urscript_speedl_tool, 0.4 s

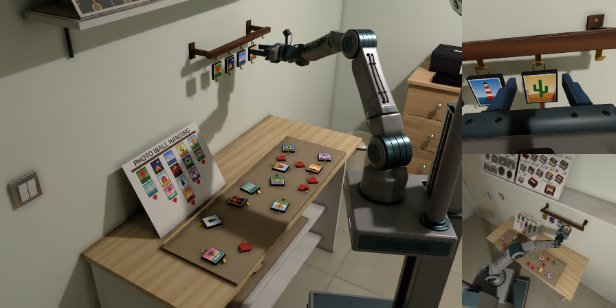R 106 573 1895, -84 3 55, 55 0 84, 71. Base. Camera 1061, -1 50 86, 100 1 0

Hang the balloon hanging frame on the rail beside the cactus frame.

speedl(in_tool([-0.115, -0.129, -0.183, -0.02, -0.14, -0.30]), a=5)
rq_move(91)
set_base([0.000, 0.000, 0.000])
